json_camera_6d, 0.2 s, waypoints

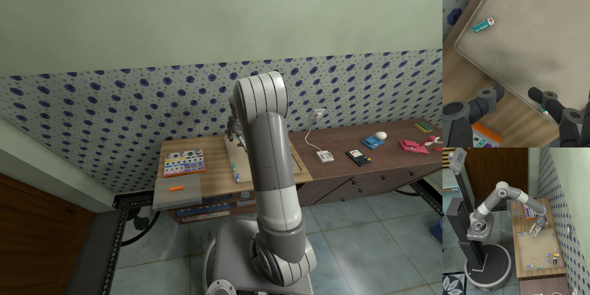R 86 -38 913, 0 63 78, 75 51 -42, 37, tips 0 -31 176, 30 119 162, 0 29 178, -30 124 157. Base. Camera 1652, 0 -63 -78
{"arm": {"position": [0.086, -0.038, 0.913], "rotation": [0.663, -0.582, 0.471, 0.749, 0.515, -0.417], "gripper": 0.037, "thumb": [0.000, -0.031, 0.176], "index": [0.030, 0.119, 0.162], "middle": [0.000, 0.029, 0.178], "ring": [-0.030, 0.124, 0.157]}, "base": [0.000, 0.000, 0.000]}

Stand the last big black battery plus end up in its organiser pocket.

{"arm": {"position": [0.215, -0.075, 0.964], "rotation": [0.907, -0.324, 0.267, 0.420, 0.708, -0.568], "gripper": 0.037, "thumb": [0.000, -0.030, 0.176], "index": [0.030, 0.121, 0.160], "middle": [0.000, 0.029, 0.178], "ring": [-0.030, 0.125, 0.157]}, "base": [0.000, 0.000, 0.001]}
